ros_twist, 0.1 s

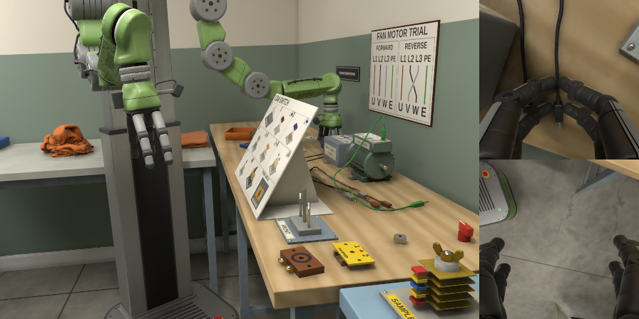R 554 -258 195, 8 6 -100, 98 -20 7, 126, tips 18 -74 147, 18 74 147, -18 74 147, -18 -74 147. L 248 631 16, 0 0 -100, -100 3 0, 0, tips 19 5 147, 18 -10 147, -18 -14 147, -18 14 147. Base. Camera 1321 -586 381, -79 57 -24, 59 81 -4

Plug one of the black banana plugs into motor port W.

right_twist: {linear: {x: 0.000, y: 0.000, z: 0.000}, angular: {x: 0.00, y: 0.00, z: 0.00}}
right_gripper: {position: 0.126}
right_thumb: {thumb_x: 0.000, thumb_y: 0.000, thumb_z: 0.000}
right_index: {index_x: 0.000, index_y: 0.000, index_z: 0.000}
right_middle: {middle_x: 0.000, middle_y: 0.000, middle_z: 0.000}
right_ring: {ring_x: 0.000, ring_y: 0.000, ring_z: 0.000}
left_twist: {linear: {x: -0.012, y: -0.075, z: 0.114}, angular: {x: -0.07, y: -0.10, z: 0.09}}
left_gripper: {position: 0.000}
left_thumb: {thumb_x: 0.000, thumb_y: 0.000, thumb_z: 0.000}
left_index: {index_x: 0.000, index_y: 0.011, index_z: -0.005}
left_middle: {middle_x: 0.000, middle_y: 0.000, middle_z: 0.000}
left_ring: {ring_x: 0.000, ring_y: 0.000, ring_z: 0.000}
cmd_vel: {linear: {x: 0.000, y: 0.000}, angular: {z: 0.00}}
